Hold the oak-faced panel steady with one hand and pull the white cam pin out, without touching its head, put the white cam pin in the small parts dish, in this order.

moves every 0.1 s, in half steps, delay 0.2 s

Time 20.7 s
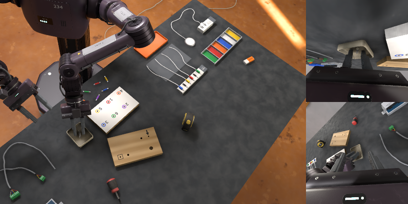C559 R436758376571558460430548447060e330717454 L466794375516575435597500524022e516707442

L494424523
L492410534
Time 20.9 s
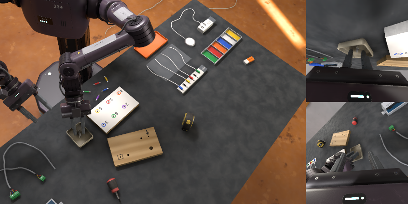C559 R437759376571558460430548447060e330717454 L466790376516575435597500524022e517704444

L491418537e498454533
L492438534e493458529
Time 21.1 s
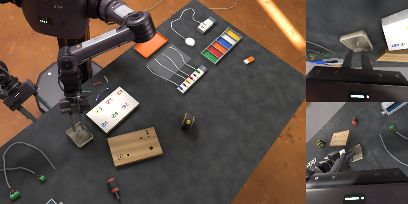C559 R437758376571558460430548447060e330717454 L465781378516574435597500524032e518699447

L494466521
hold
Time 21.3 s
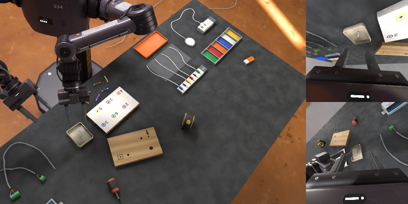C559 R437758377571558460430548447060e330717454 L464773382516574435597500524059e517694451

hold
hold
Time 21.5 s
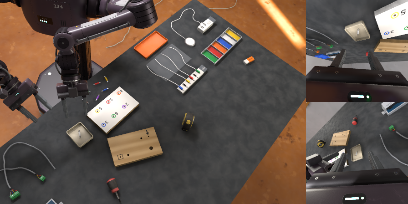C559 R436758377571558460430548447060e330717454 L463770384516574435597500524060e517694452

hold
hold
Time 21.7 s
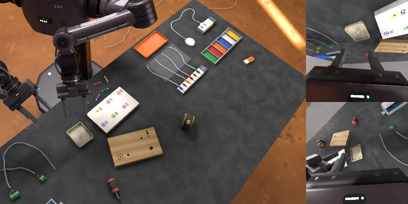C559 R436759376571558460430548447060e330717454 L463770384516574435597500524060e517694452

L501498504
hold
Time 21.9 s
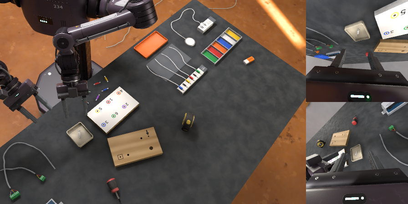C559 R437759376571558460430548447060e330717454 L463770384516574435597500524060e517694452

hold
hold
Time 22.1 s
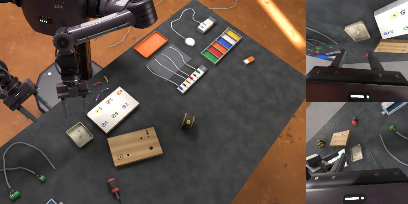C559 R436758376571558460430548447060e330717454 L464770384516574435597500524060e517694452

L499498503
hold
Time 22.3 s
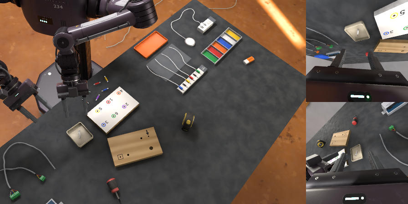C559 R436758376571558460430548447060e330717454 L464770384516574435597500524060e517694452

hold
hold
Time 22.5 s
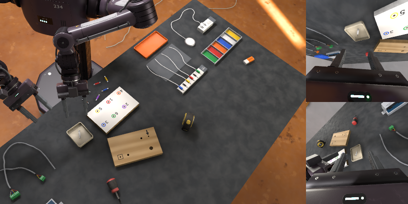C559 R436758376571558460430548447060e330717454 L464770384516574435597500524060e517694452

hold
hold
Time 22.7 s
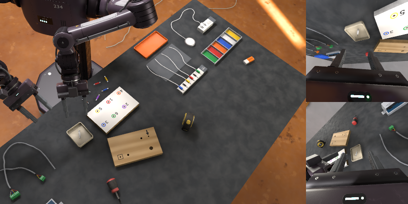C559 R436758376571558460430548447060e330717454 L464770384516574435597500524060e517694452

hold
hold
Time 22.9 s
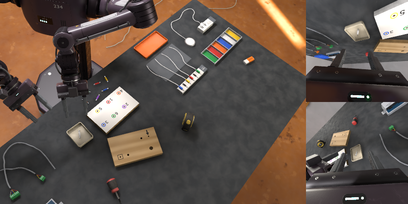C559 R436758376571558460430548447060e330717454 L464770384516574435597500524060e517694452

done
